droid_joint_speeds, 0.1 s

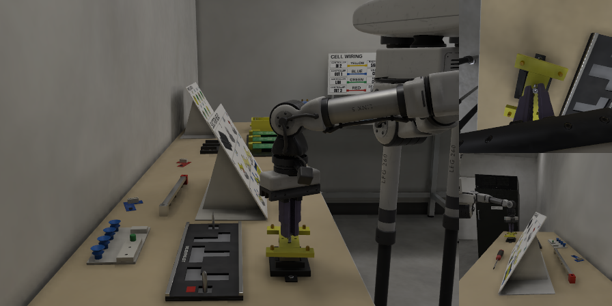R joints -79 108 90 129 76 79 -139, 600 84 87, 0 1 -100, 100 0 0, 10. Torso joints 632. Base. Camera 1064 829 436, -40 -89 -21, -91 42 -2

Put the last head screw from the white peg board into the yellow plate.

[0.00, -0.02, 0.05, 0.03, 0.05, -0.03, -0.02, 1.00, 0.000, 0.000, 0.000, 0.00]
